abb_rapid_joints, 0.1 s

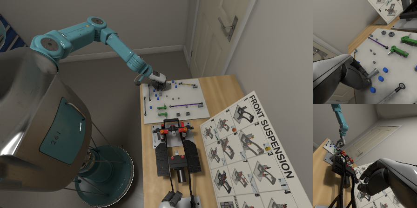R joints 29 31 -2 98 88 -70 -59, 529 -206 146, 35 44 -82, 29 78 55, 12, tips 15 33 124, 21 60 125, 4 60 125. L joints 50 71 -67 117 33 -57 66, 465 343 24, 0 0 -100, -99 -12 0, 0, tips 15 -38 124, 16 -57 125, 7 -44 68. Torso joints 323. Base. Camera 507 -228 732, -7 55 -83, 100 4 -6
T_ROB_R: MoveAbsJ [28.6,30.9,-2.0,98.0,88.0,-70.5,-58.6], vmax, fine, tool0;
T_ROB_R: g_MoveTo 12.1;
T_ROB_R: Set_thumb [14.8,32.8,124.3];
T_ROB_R: Set_index [21.5,59.7,125.1];
T_ROB_R: Set_middle [4.1,60.1,125.0];
T_ROB_L: MoveAbsJ [49.7,71.4,-66.9,117.0,33.4,-57.4,65.7], vmax, fine, tool0;
T_ROB_L: g_MoveTo 0.0;
T_ROB_L: Set_thumb [15.2,-37.9,124.0];
T_ROB_L: Set_index [16.0,-57.1,124.8];
T_ROB_L: Set_middle [6.8,-44.1,68.4];
Set_torso [322.9];
Set_base [0.0,0.0,0.0];

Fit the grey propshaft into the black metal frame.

T_ROB_R: MoveAbsJ [28.9,30.8,-2.2,97.7,88.0,-70.5,-58.7], vmax, fine, tool0;
T_ROB_R: g_MoveTo 11.9;
T_ROB_R: Set_thumb [15.0,32.9,123.8];
T_ROB_R: Set_index [21.5,59.9,125.2];
T_ROB_R: Set_middle [4.1,60.3,125.1];
T_ROB_L: MoveAbsJ [50.0,71.5,-66.7,117.3,33.8,-57.9,65.5], vmax, fine, tool0;
T_ROB_L: g_MoveTo 0.1;
T_ROB_L: Set_thumb [15.9,-43.8,121.9];
T_ROB_L: Set_index [16.8,-51.6,123.1];
T_ROB_L: Set_middle [6.8,-44.1,65.8];
Set_base [0.2,0.1,0.0];
